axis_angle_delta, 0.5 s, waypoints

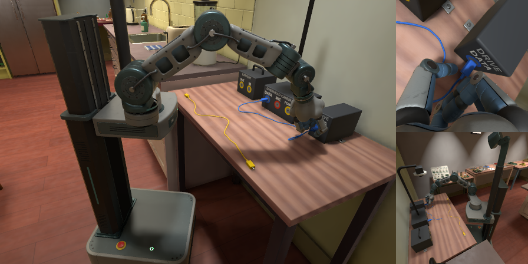R 698 -42 54, 43 25 -87, 51 -86 0, 30, tips 0 -24 157, -23 0 94, 0 24 158, 16 0 122. Base. Camera 360 -829 482, -9 86 -51, 99 11 1

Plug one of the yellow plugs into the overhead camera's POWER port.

position: -7.1 -4.4 3.1; rotation: -0.02 0.07 -1.00 18.6; gripper: 2.9; thumb: 0.0 0.0 -0.1; index: 0.0 0.0 0.4; middle: 0.0 0.0 0.0; ring: 0.8 0.0 -1.3
base: 0.0 0.0 0.0
